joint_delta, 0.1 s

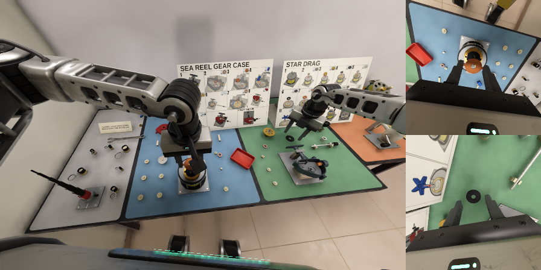R joints 80 43 -104 55 -84 69 -126, 544 -379 836, 0 0 -100, -67 -74 0, 52. L joints 91 28 -96 125 -93 85 108, 304 55 955, 0 -1 -100, -18 98 -1, 45. Torso joints 436. Base. Head 4 50. Camera 117 5 1305, 64 5 -77, 7 -100 0

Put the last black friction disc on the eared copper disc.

R497498500497500498488500 L498498487498490489501490 T502 B500500500
